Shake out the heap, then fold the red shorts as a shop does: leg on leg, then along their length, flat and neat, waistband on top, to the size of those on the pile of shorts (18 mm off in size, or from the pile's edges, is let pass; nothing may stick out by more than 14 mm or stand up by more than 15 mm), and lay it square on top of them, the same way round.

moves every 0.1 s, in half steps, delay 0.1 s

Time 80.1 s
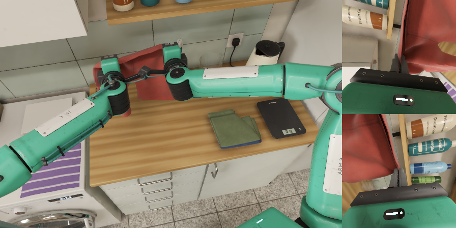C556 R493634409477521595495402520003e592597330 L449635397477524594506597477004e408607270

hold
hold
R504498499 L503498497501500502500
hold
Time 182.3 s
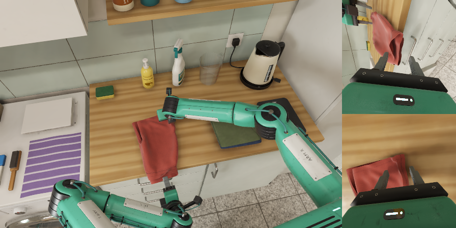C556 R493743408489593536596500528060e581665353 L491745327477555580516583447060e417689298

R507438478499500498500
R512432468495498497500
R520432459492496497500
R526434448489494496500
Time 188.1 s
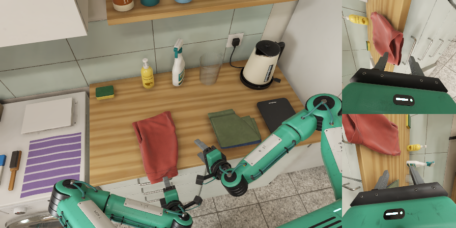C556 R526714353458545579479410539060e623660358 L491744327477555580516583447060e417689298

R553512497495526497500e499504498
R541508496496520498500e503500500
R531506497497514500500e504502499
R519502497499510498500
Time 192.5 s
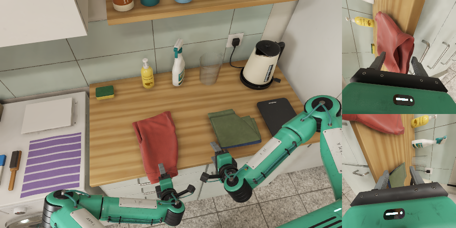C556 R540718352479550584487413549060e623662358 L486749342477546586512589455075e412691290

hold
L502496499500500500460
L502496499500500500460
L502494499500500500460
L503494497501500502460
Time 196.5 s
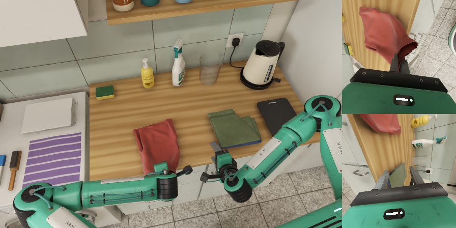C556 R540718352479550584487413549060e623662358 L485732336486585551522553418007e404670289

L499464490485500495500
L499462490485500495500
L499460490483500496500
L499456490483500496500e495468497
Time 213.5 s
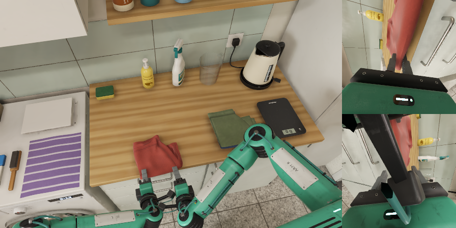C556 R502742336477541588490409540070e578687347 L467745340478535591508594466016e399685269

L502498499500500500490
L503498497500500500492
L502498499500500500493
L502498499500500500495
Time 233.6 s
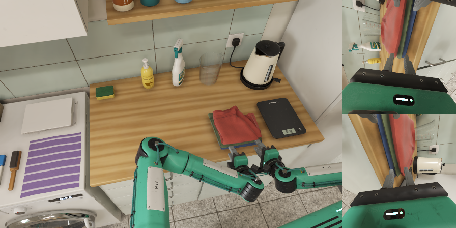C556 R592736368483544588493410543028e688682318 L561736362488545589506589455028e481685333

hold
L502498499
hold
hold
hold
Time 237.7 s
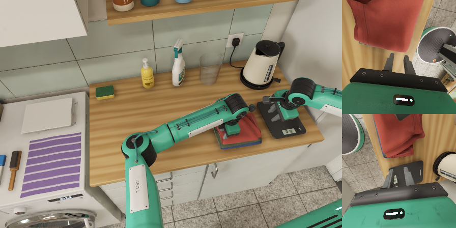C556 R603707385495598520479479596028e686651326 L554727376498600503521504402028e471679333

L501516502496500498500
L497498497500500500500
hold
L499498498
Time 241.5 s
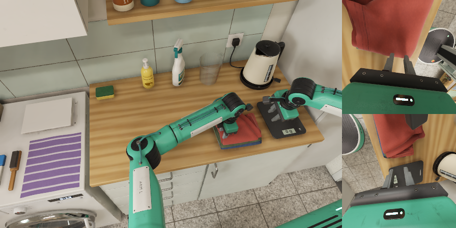C556 R603707385495598520479479596028e686651326 L554732380500600500522500402028e474683333

hold
L499496498
hold
hold
R499498496503500500540
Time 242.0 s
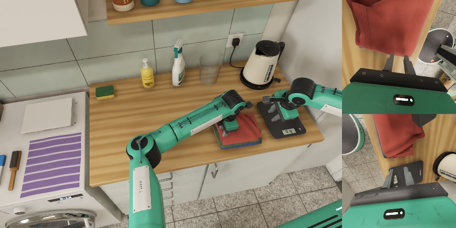C556 R603707385495598520479479596028e686651326 L554730381500600500522500402028e474681333

R501500492507500502540
R501504486513500502540
R504508480517498504540
R506512479524498506531
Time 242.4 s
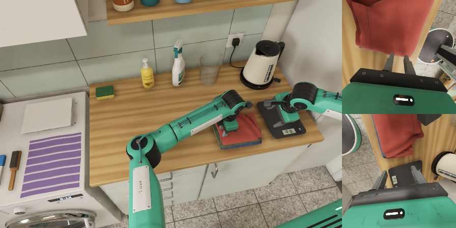C556 R604708383494596526479473594080e688652324 L554730381500600500522500402028e474681333

R507514475529498506500
R506518473532498506500
R506518473533498508500
R505520475532498509500
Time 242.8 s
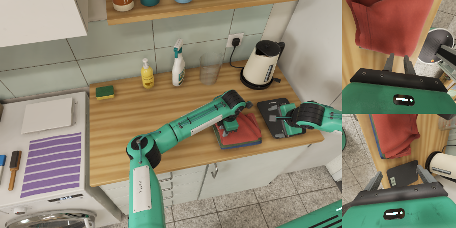C556 R605712379489588546480453586100e694655316 L554730381500600500522500402028e474681333

R505520475531496508500
R504520478532496506500
R503522479533498508500
R502524477532498509500
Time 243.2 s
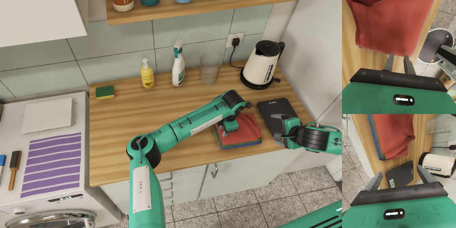C556 R606716374483574565481433572100e700659306 L554730381500600500522500402028e474681333

R502524477532498509500
R500524479533498508500
R499526480533498508500
R497526481532498509500
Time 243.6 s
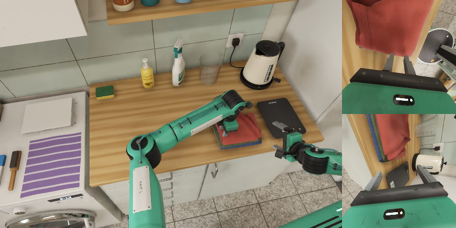C556 R607721371478558578485419556100e703664299 L554730381500600500522500402028e474681333

R497526481531498508500
R496524483528498508500e494522505
R494518487522498507500
R496510493515498502500
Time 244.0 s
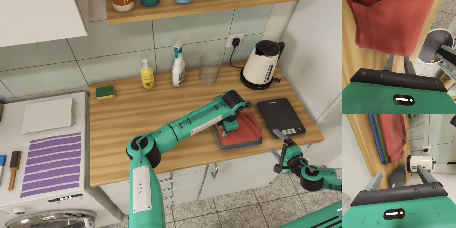C556 R606726367474538589490408537100e703669298 L554730381500600500522500402028e474681333

R498506494508500501500
R499502496504500502500
hold
hold
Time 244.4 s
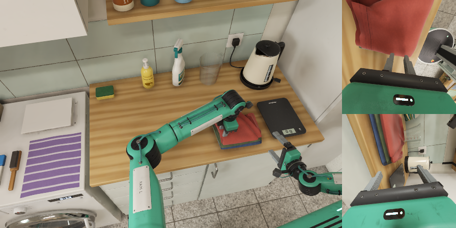C556 R606728366473531591492405530100e703671299 L554730381500600500522500402028e474681333

hold
L496502511
L494508524
L494506518
hold
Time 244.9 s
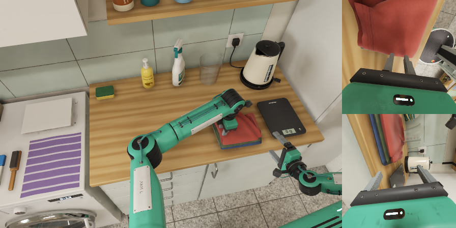C556 R606728366473531591492405530100e703671298 L554731383500600500522500402028e476681333

hold
L497498497
hold
L499504498
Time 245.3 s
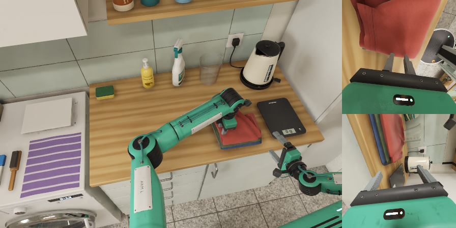C556 R606728366473531591492405530100e703671298 L553731384500600500522500402028e476681333

L499508498
R497498497 L499510498
L499510498
L499510496
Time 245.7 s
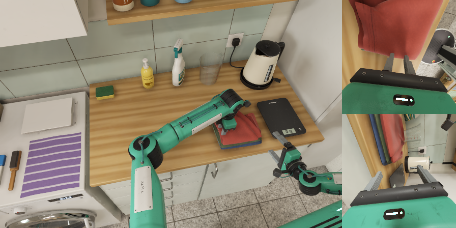C556 R606728366473531591492405530100e703671298 L553733385500600500522500402028e476682333

L499508496
L499508498
L499510498
L497510497
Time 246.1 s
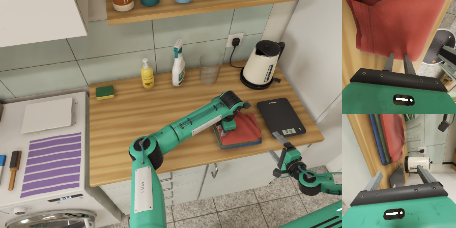C556 R606728366473531591492405530100e703671299 L554736385500600500522500402028e476683333

L497510497
L499510498
L500512497
L500512497
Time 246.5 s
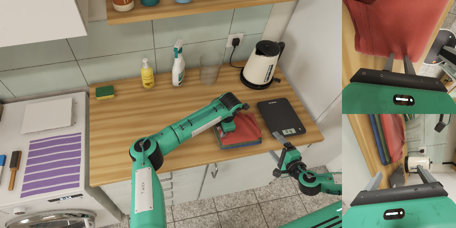C556 R606728366473531591492405530100e703671299 L554738385500600500522500402028e476685332

L497510497
L497510497
L496512498
L499498498
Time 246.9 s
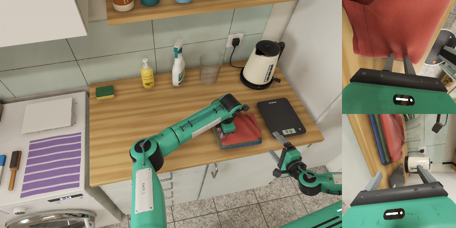C556 R606728366473531591492405530100e702671299 L554740384500600500522500402028e477686332

hold
hold
hold
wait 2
L496500498
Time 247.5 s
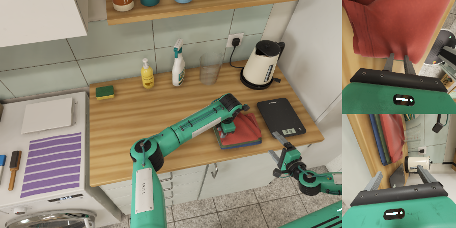C556 R606728366473531591492405530100e702671299 L554740384500600500522500402028e477686332

L496504498
L497508500
L499510498
L496510498
L496512498
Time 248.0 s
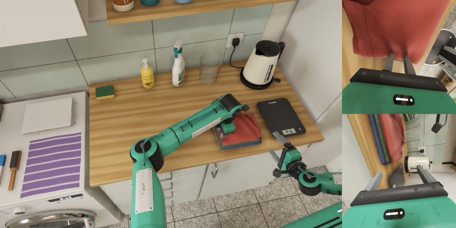C556 R606728366473531591492405530100e702671299 L554740384500600500522500402028e477686332

L497514500
hold
L496514498
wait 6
L496516498
hold
L496514498
hold
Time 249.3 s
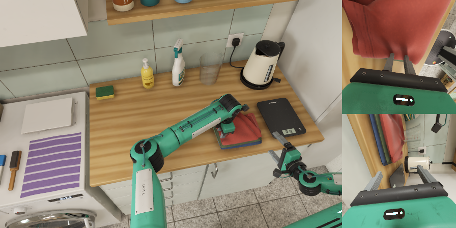C556 R606728366473531591492405530100e702671299 L554740384501600500522499402028e477686332

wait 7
L496508498
L496500498
L497488500
L497472500
L497462503501502502500
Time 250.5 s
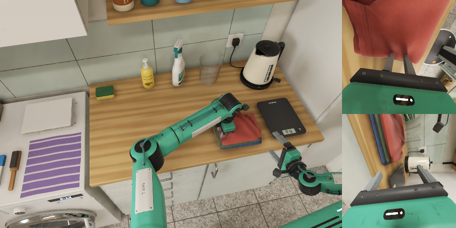C556 R606728366473531591492405530100e702672299 L554739385500600499522499402028e477686332

L495462507
L495468515
L491472523
L493480522
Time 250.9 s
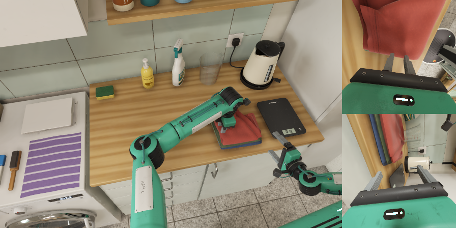C556 R606728366473531591492405530100e703671298 L553732387500600500521500402028e477682333

L495488515
L498494507
hold
hold
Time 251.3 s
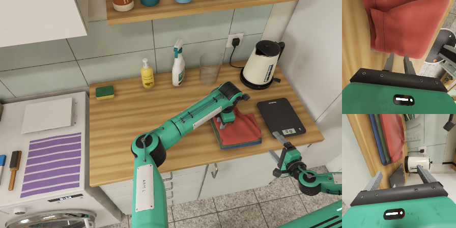C556 R606728366473531591492405530100e703671298 L552730391500600500521500402028e479680334

L497498497
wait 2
L507500465502500499485
L514502434
L518504418
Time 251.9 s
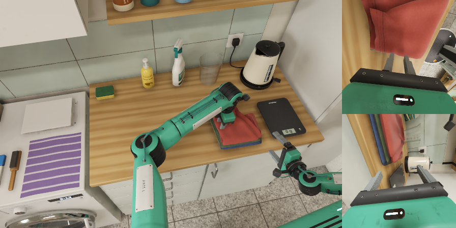C556 R606728366473531591492405530100e703671298 L553730389500600500521500402021e477680334

L517502425e488512495
L510500451
L504500480498500501500
hold
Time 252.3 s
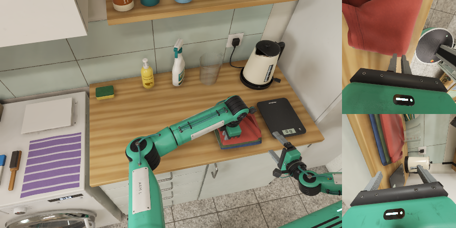C556 R606728366473531591492405530100e703671298 L556730375500600501521501402013e473683332

hold
L497498497
L497502497
L497508497
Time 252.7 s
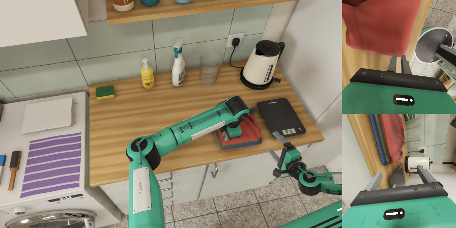C556 R606728366473531591492405530100e702671299 L556731374500600500521500402013e474683332

L499510498
L500510497
L500510497
L497510497
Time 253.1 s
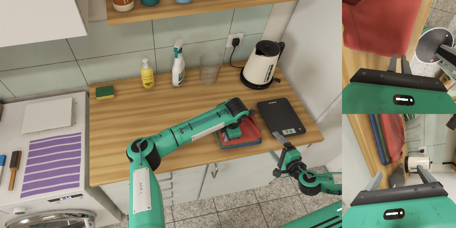C556 R606728366473531591492405530100e702671299 L556733374499600500521500402013e474685332

L497510497
L499510498
L499510498
L499508498
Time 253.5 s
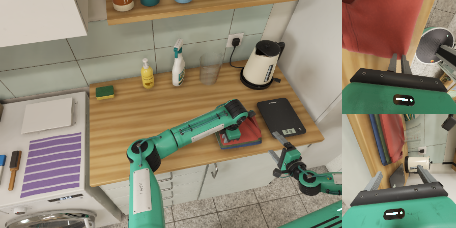C556 R606728366473531591492405530100e702671299 L556736374500600500521500402013e474686332

L497510497
L499510498
L499512498
L499510498
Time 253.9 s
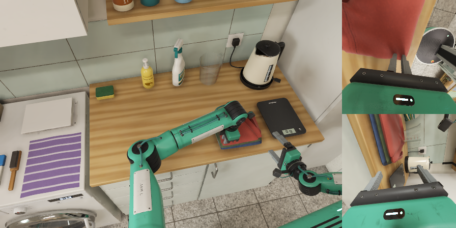C556 R606728366473531591492405530100e702671299 L556738374500600500521500402013e474687331

L497510497
L497512497
L499512498
L499496498
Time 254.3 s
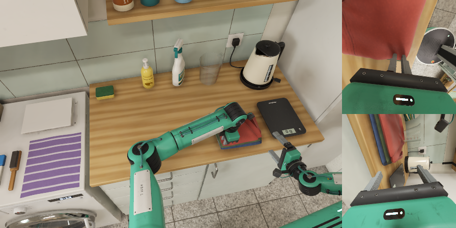C556 R606728366473531591492405530100e702671299 L556740374500600500521500402013e474688331

hold
hold
hold
hold
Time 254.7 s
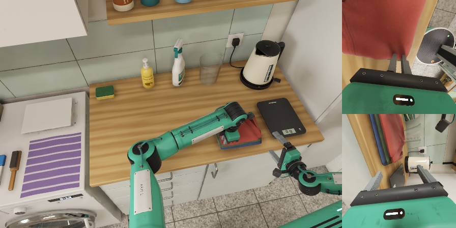C556 R606728366473531591492405530100e702671299 L556739374500600500521500402013e474688331

hold
L499502498
L499506498
L497508497
L497510497
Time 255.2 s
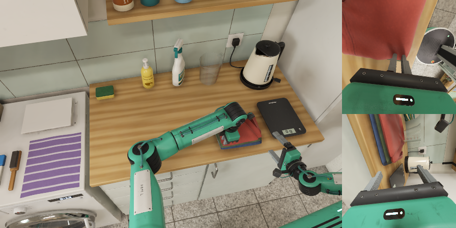C556 R606728366473531591492405530100e702671299 L557740374500600500521500402013e474688331

L499512498
hold
L499512498
hold
L497514497
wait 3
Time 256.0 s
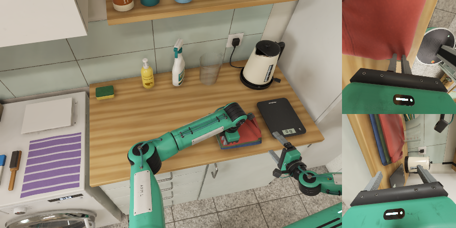C556 R606728366473531591492405530100e702671299 L557740374500600500521501402013e475688331

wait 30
L499506498
L499496498
L499478498500498500500
L497460497
L495450497
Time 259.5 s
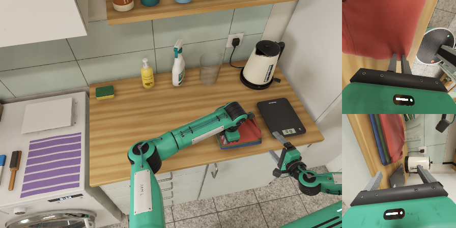C556 R606729366473531591492405530100e702671299 L557738374500600500521500402013e474688331

L493450498
L493460498
L493474498499500498500
L496488498
